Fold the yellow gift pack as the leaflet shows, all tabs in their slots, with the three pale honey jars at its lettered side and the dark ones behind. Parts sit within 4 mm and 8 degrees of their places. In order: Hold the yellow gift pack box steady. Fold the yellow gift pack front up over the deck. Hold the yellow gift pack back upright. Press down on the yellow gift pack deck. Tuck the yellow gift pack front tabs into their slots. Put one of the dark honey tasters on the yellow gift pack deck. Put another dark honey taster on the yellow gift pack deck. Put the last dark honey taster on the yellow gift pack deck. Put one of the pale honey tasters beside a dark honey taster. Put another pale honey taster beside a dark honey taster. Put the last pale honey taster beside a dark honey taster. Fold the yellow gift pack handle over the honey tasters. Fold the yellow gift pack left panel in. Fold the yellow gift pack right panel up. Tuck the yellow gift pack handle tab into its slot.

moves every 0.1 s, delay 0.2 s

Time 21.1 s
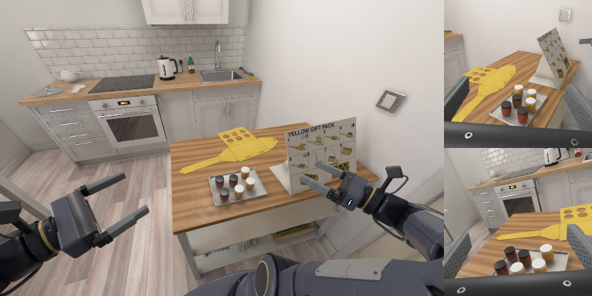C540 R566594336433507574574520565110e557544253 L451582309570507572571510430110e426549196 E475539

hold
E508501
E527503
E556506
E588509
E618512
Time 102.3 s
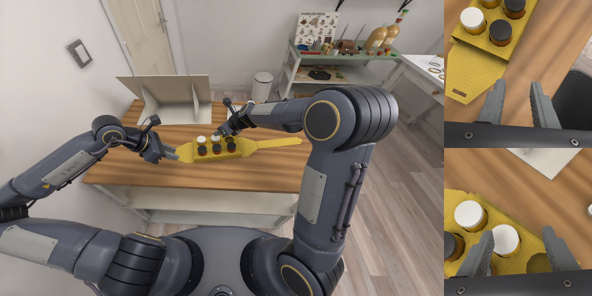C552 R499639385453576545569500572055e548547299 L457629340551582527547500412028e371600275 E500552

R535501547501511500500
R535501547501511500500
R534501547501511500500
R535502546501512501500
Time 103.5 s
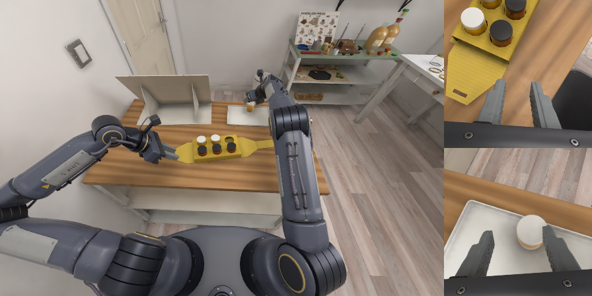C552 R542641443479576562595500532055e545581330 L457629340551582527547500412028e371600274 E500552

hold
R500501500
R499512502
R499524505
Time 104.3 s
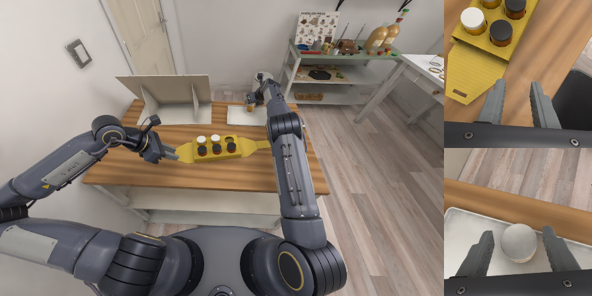C552 R543649448481575563595500530055e546590334 L457629340551582527547500412028e371600274 E500552

hold
R501500499500500500460
R501500499500500501490
R501500499500500500490
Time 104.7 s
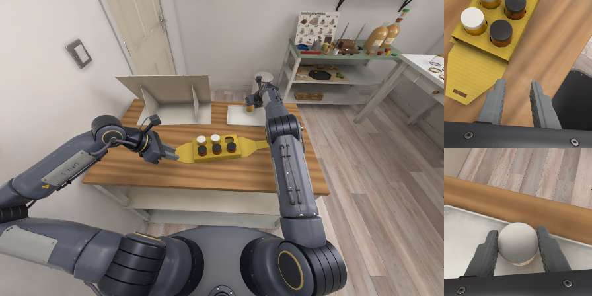C552 R542652449481575563595500530043e546592335 L457629340551582527547500412028e371600274 E500552

R501500499500500500490
hold
hold
hold
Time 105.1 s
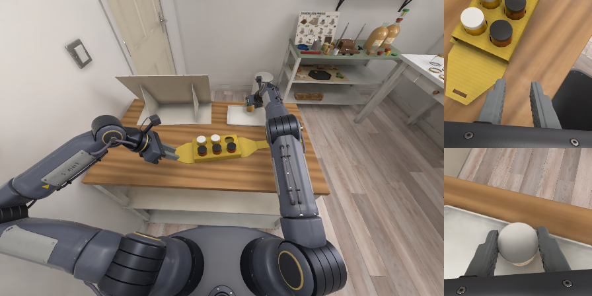C552 R542652449480575563595500530043e546593335 L457629340551582527547500412028e371600274 E500552

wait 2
R499478495500497500500
R496459490500493500500
R488458476501489500500
R480480461500487500500
R474493451500487501500e497452472
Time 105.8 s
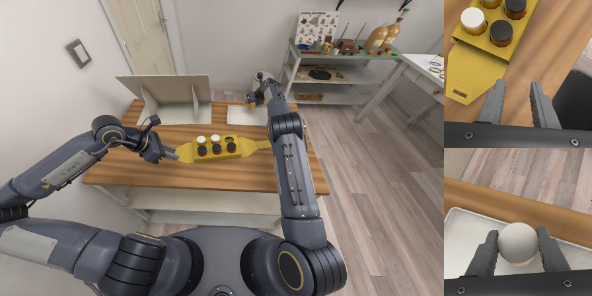C552 R542644447478575562594500534043e547588333 L457629340551582527547500412028e371600274 E500552

R473499447499487500500e500458472
R473502447499487500500e506465473
R473502447500486500500e510469474
R474502448500486500500
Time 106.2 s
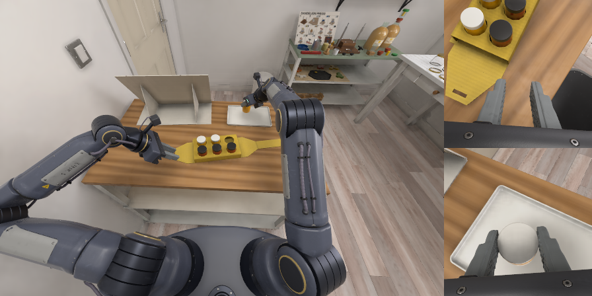C552 R532639429467575557586500551043e547568322 L457629340551582527547500412028e371600274 E500552

R474502447499486500500
R475502448499487500500
R474502448500487501500
R474502447500487501500
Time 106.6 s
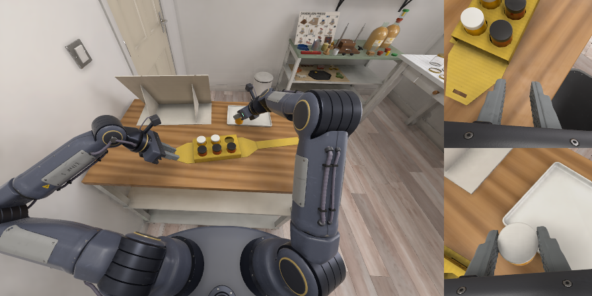C552 R520641407456575550574499567043e551556311 L457629340551582527547500412028e371600274 E500552

R476502449499488500500
R484501465499491500500
R494500486
hold
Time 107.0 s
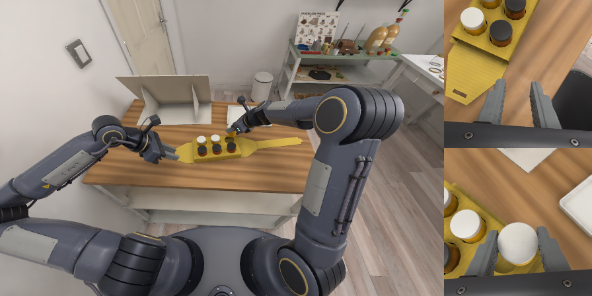C552 R509642386448575541561500579043e556549302 L457629340551582527547500412028e370600274 E500552

hold
R501509499
R501518499
R501522499
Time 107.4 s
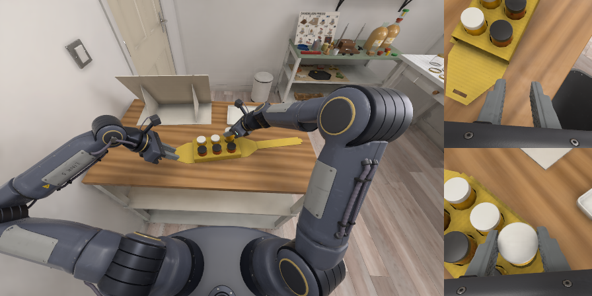C552 R508642382446575538558500581043e557549301 L457629340551582527547500412028e371600274 E500552

R501518499
R501513499
R501506499501500500513
R501502499
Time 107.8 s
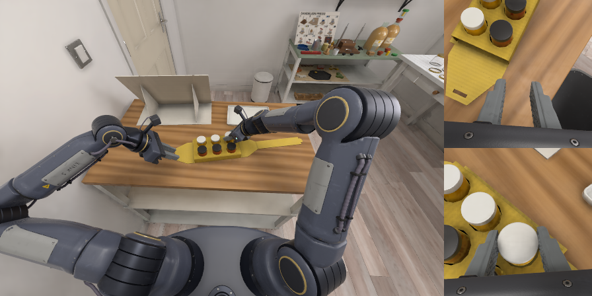C552 R508650382446575538558500581043e558552306 L457629340551582527547500412028e371600274 E500552

hold
hold
hold
hold
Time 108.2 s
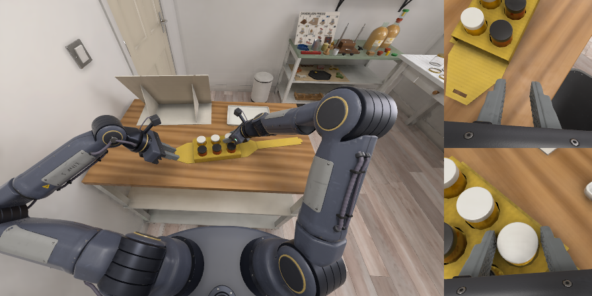C552 R508652382446575539558500581056e559553307 L457629340551582527547500412028e371600274 E500552

R505486496 L519501508500502500540e507498523
R508472493 L538503517500504501500e516491544
R511465493 L549504521500505501500e524488554
R513470492500501501461 L547504520500504501500e526489549
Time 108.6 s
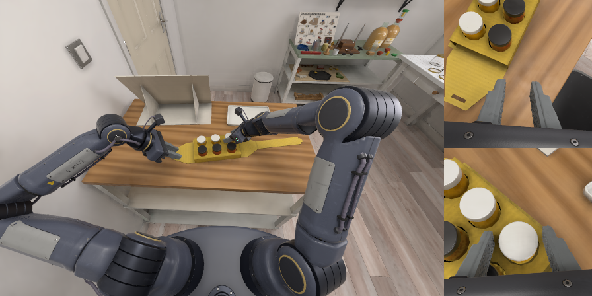C552 R509649382446575539558500581056e559552306 L462630343551582525545500411028e372599277 E500552

R524482490501501506500 L547504521500504501500e529493549
R536498487503502511500 L548504521500505501500
R544508487505502513500 L547504521500505500500
R545509486506502513500 L548504521501505500500
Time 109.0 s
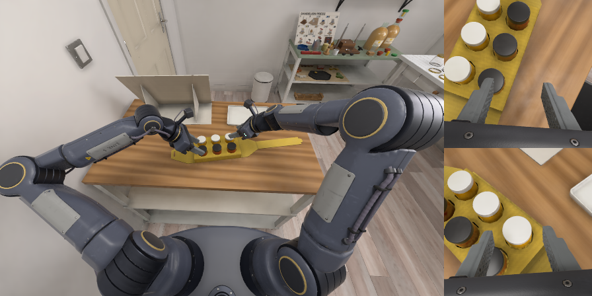C552 R517639378443571541559502580050e563547296 L481632352552583521539500408062e382595299 E500552

R544508486506501512500 L546504520501504500500
R544509486506500511500 L546504520500504501500
R544510486507499510500 L546504521500504501500
R544511486507498508500 L546504521501505501500e544509531
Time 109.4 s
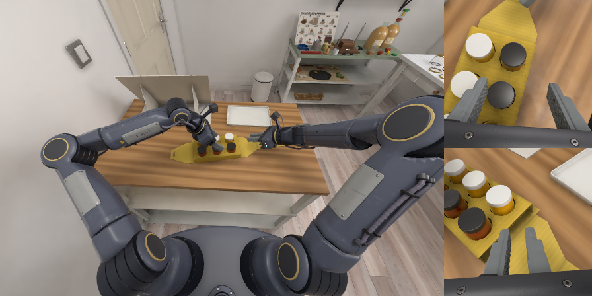C552 R535643372432556547561506579017e580550293 L501634360553583518532500405068e397594316 E500552

R544511486507497507500 L546504521501505500500
R543511486508496506500 L546504521500504500500
R544512485509495506500e522521509 L546506521500504500500
R540511486508495505500 L545508519500505500500
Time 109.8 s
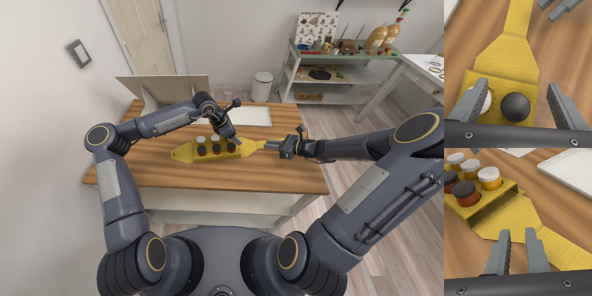C552 R553647367425543550558505582017e591556293 L520636369553584514525500403068e415597329 E500552

R525508491505497502500 L543515516500505500500
R508502497 L540522512501505501500
R499499499 L536529508501504500500
R498499499500500500500 L533532505501504500500
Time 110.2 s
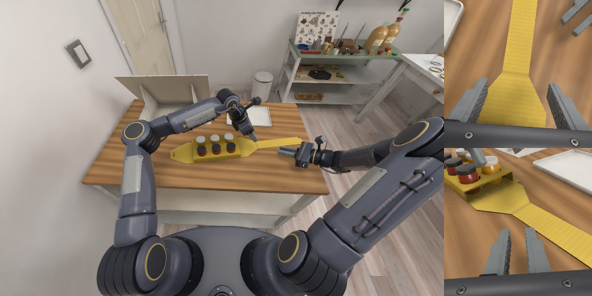C552 R566652362421534550553500585017e598563296 L538641377552585509518499402068e436601336 E500552

L520522502
R499499499
hold
L498498500500500500500
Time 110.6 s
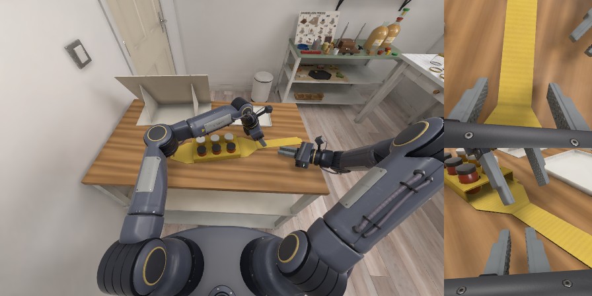C552 R566652362420534550553500585017e598563296 L550652379552585507514500401068e449608339 E500552

hold
hold
hold
hold
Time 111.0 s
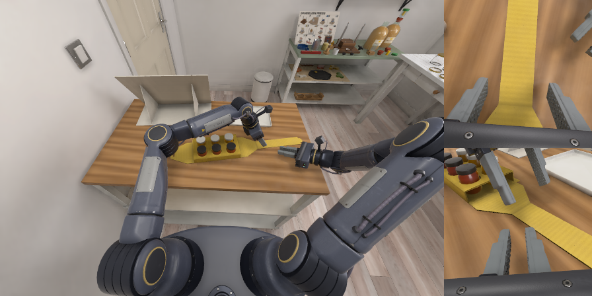C552 R566652362421534550553500585017e599563296 L550652379552585507514500401068e450608339 E500552

R498499499 L498499499
R497499500 L497498499
hold
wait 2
L500512499
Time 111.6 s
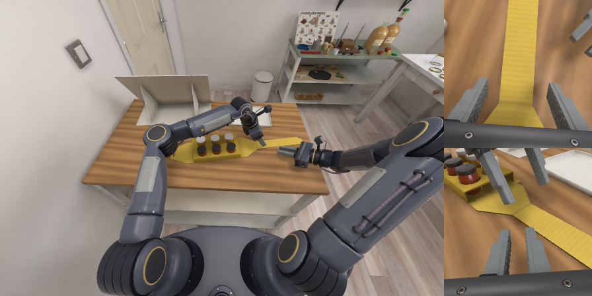C552 R566651363421534550553500585017e599563296 L549651379552585507514500401068e449608339 E500552

L500524499
L500526499
L500519499500500499473
L499510499
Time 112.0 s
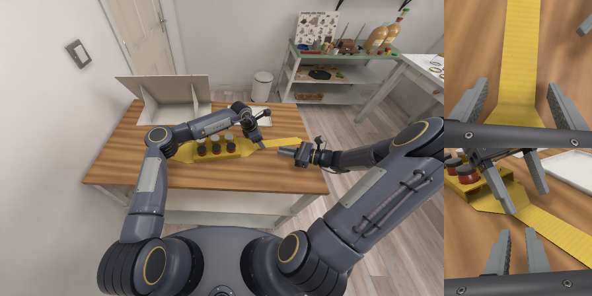C552 R566652363421534550553500585017e598563296 L550658379552585507514500401068e449610339 E500552

L499504499
hold
hold
hold
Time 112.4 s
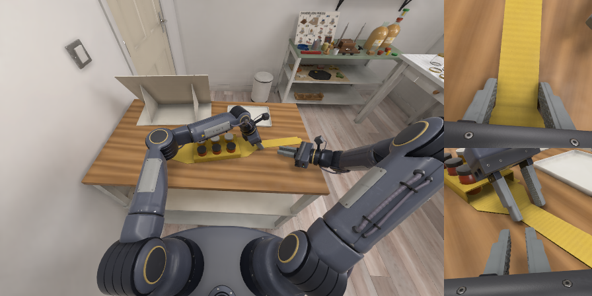C552 R566652363421534550553500585017e599563296 L550661379553584507514500401047e449613339 E500552

L500502498500500501493
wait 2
L499493498501500494500
L498484498502500488500
L496477499502500484500
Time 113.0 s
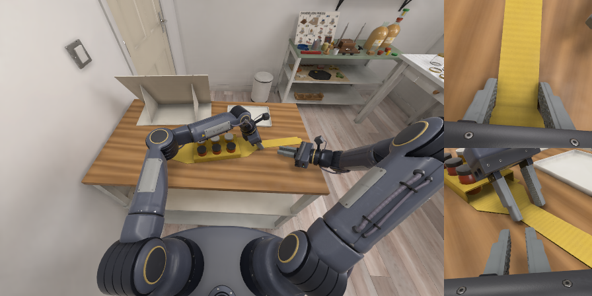C552 R566652363421534550553500585017e599563296 L550661379553585507514500401047e449613339 E500552

R498499501500501500500 L494477498502500484500
R492499517502506502500 L492478498502500484500e471518497
R484500535504511505500e500505507 L491479498502500485500e474520495
R480500545505514506500e500514519 L493486499501500490500
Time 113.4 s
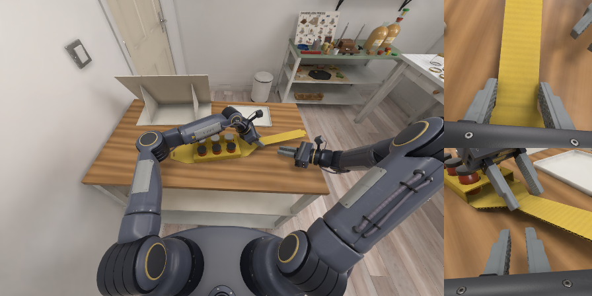C552 R566651363421534550554500584017e598563296 L549654379568573510513500401047e438617339 E500552

R481499543505514506500 L496493499500500496525
R486495526503509503500
R492492509
R496492500
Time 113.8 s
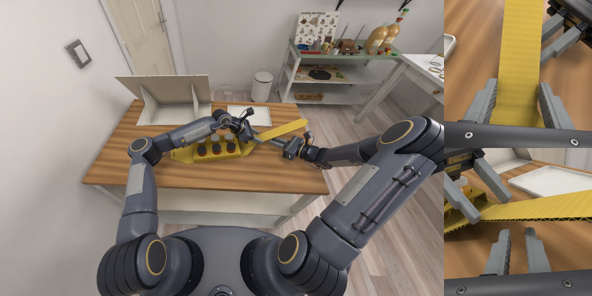C552 R559652379428525565567500574017e598569302 L546649378578561511514500401047e431622337 E500552

hold
hold
hold
hold
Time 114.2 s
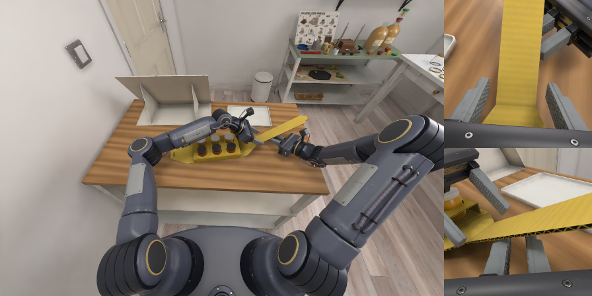C552 R557650382430524568570500572016e597568302 L546649378578562511513500401072e431622337 E500552

hold
R487490497500495501500 L481486496500500501500
R475482495501490501500 L461473494500500503500
R470480494502485501500 L447470493500500504500
R473485495502482502500 L446478491499500504500
